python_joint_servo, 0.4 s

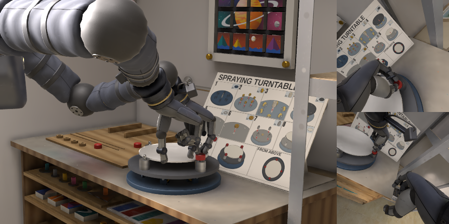R joints 95 69 -115 136 -139 57 -111, 429 -215 151, 0 0 -100, 97 25 0, 36, tips 15 12 124, 15 81 125, 6 43 75, -10 40 66, -22 39 59. L joints 46 3 -57 89 6 -97 65, 565 -31 109, 1 0 -100, -98 -17 -1, 4, tips 15 -37 124, 23 -56 125, 6 -56 125, -10 -41 66, -22 -39 60. Torso joints 709. Base. Camera 5 -1280 461, 35 92 -18, 94 -35 1
right.servo_j([1.656, 1.201, -2.007, 2.376, -2.434, 0.991, -1.931])
right.gripper.move(0.036)
right.move_thumb(0.015, 0.012, 0.124)
right.move_index(0.015, 0.081, 0.125)
right.move_middle(0.006, 0.043, 0.075)
right.move_ring(-0.010, 0.040, 0.066)
right.move_little(-0.022, 0.039, 0.059)
left.servo_j([0.804, 0.052, -0.997, 1.557, 0.108, -1.686, 1.132])
left.gripper.move(0.004)
left.move_thumb(0.015, -0.037, 0.124)
left.move_index(0.023, -0.056, 0.125)
left.move_middle(0.006, -0.056, 0.125)
left.move_ring(-0.010, -0.041, 0.066)
left.move_little(-0.022, -0.039, 0.060)
torso.move(0.709)
base.move(0.000, 0.000, 0.000)

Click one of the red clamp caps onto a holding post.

right.servo_j([1.657, 1.196, -2.006, 2.368, -2.427, 0.988, -1.935])
right.move_index(0.015, 0.082, 0.125)
right.move_ring(-0.010, 0.040, 0.067)
right.move_little(-0.021, 0.039, 0.059)
left.servo_j([0.788, 0.052, -1.006, 1.530, 0.100, -1.654, 1.136])
left.gripper.move(0.008)
left.move_thumb(0.014, -0.036, 0.124)
left.move_index(0.024, -0.059, 0.126)
left.move_middle(0.006, -0.058, 0.126)
left.move_little(-0.021, -0.039, 0.060)
